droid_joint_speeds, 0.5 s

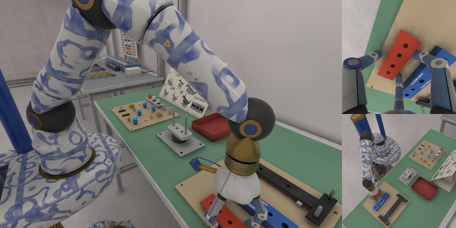R joints 53 36 -1 96 1 49 -54, 347 -399 878, 0 0 -100, 100 -1 0, 72, tips 0 -50 147, 36 21 147, -36 21 147. Torso joints 505. Base. Camera 92 -544 1269, 49 75 -44, 83 -56 -1

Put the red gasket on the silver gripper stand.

[0.00, 0.00, 0.00, 0.00, 0.00, 0.00, 0.00, 0.70, 0.000, 0.013, -0.002, -0.013, -0.009, -0.004, 0.013, -0.008, -0.004, 0.000, 0.000, 0.000, 0.000]
